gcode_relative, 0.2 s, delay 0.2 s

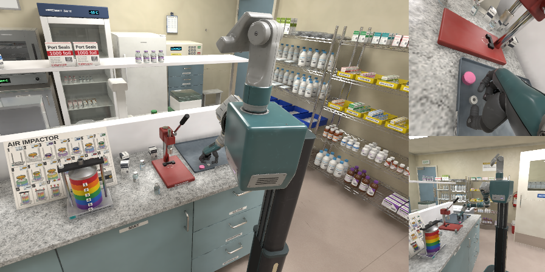R 50 -557 16, 0 1 -100, 99 -15 0, 17, tips 17 24 106, 17 69 108, 6 43 74, -10 41 66, -21 39 60. Base. Camera 302 597 789, -17 -88 -45, -99 16 5

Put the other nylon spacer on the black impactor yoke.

G91 G1 X0.2 Y-0.4 Z-3.7
